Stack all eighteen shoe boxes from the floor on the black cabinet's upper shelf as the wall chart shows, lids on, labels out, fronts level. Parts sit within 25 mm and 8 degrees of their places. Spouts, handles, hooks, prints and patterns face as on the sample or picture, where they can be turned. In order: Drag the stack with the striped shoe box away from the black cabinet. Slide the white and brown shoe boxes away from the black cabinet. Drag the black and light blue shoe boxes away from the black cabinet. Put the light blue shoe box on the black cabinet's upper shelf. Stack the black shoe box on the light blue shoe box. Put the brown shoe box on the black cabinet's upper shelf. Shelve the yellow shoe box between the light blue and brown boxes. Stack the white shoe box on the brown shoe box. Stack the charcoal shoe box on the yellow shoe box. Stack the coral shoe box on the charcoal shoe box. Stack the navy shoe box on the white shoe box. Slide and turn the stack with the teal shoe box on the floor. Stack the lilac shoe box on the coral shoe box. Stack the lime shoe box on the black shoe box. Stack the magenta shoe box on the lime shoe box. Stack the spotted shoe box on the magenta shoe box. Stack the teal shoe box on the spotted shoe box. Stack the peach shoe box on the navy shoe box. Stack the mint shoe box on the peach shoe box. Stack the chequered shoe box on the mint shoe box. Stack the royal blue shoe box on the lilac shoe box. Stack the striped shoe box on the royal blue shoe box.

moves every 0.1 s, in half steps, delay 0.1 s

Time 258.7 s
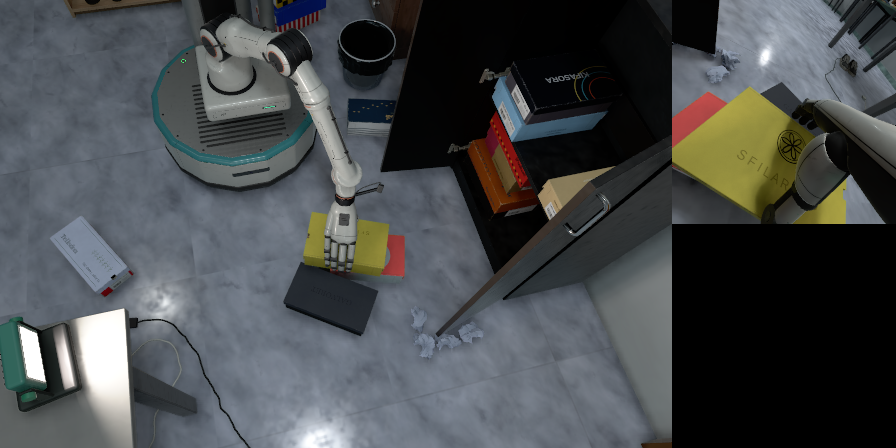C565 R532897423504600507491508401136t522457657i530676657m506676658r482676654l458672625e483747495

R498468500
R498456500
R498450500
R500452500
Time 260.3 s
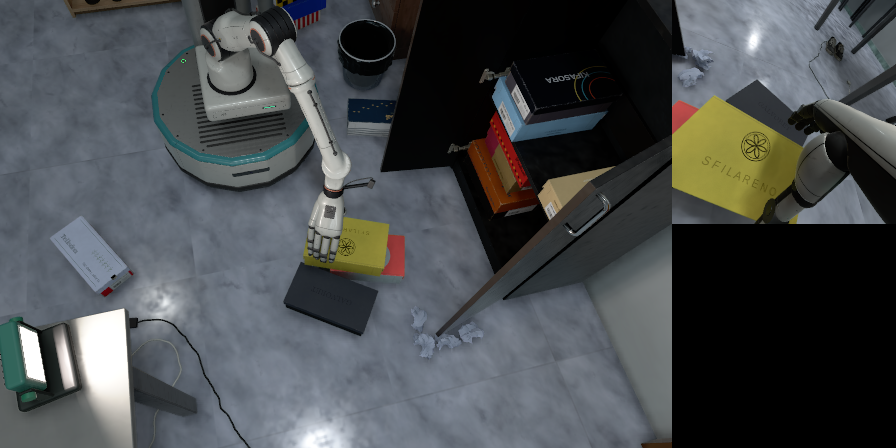C565 R518878423506599516477517404136t521470666i530662669m506662671r482661666l460661636e473733499

R412478519522530496500t500501501i500486507m500487506r500489506l500490508
R419480524524528495500t500503502i500486504m500487503r500489503l500490507
R426482528525526493500t500507504i500488502m500488501r500489502l500490506
R435486533525524491500t500510506m500494500r500494500l500491505
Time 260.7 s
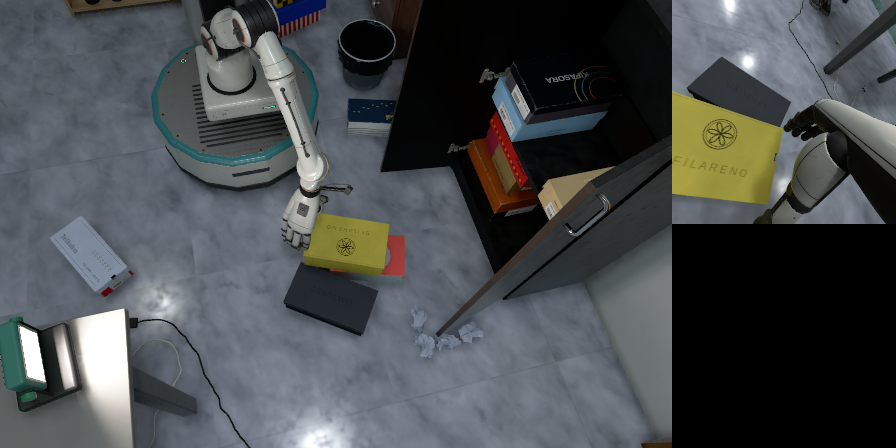C565 R500874428515594529457533416136t521473669i530643678m506645678r482646672l460647646e463726498

R442490538527524491500t500510506m500496500r500495500l500494503
R451492540526524489500t500511505i500499500
R461496540526522485500t501513503
R467498541525522483500t501502500i500498500m500499500
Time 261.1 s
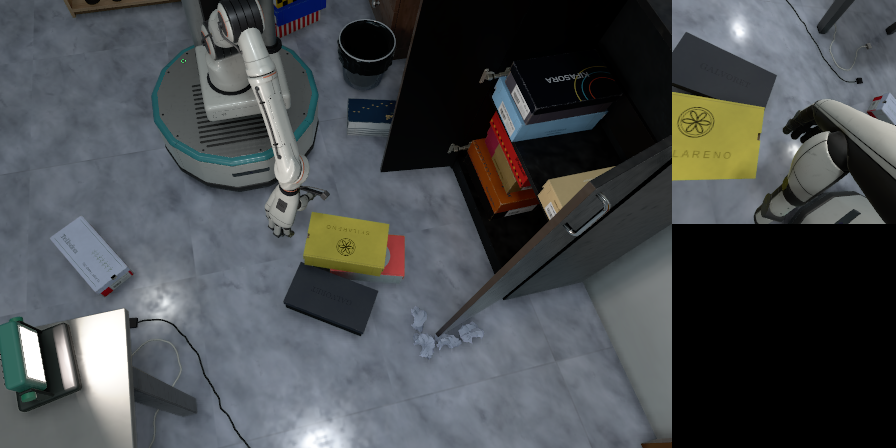C565 R489871437530586542447551432131t521486676i530639678m506639678r482640672l460640650e454723498

R473502542525522483500t500509502i500494501m500496500
R479504539525520481500t500503500i500501500m500499500l500505497
R483508538524520479500m500501500l500499501
R488508533523522479500l501497502
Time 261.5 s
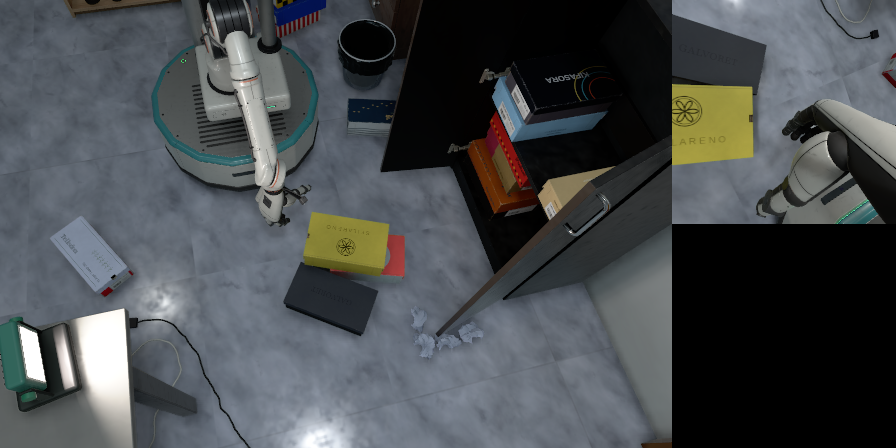C565 R485872447549572550446570453120t522495677i530637678m506637678r482640672l460642648e448722496

R492512530520522478500l500497502
R493514528520522478500
R496516521518522476500
R499518516516522477500
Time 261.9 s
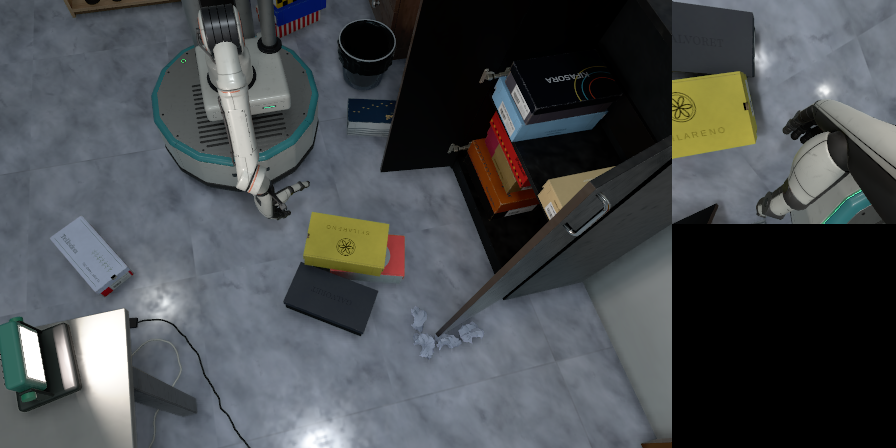C565 R485874453568554550453584473123t522494677i530639678m506639678r482640672l461639650e442725491

R498522511516524477500
R499524504514526477500
R497528496512526477500
R496530491510526478500
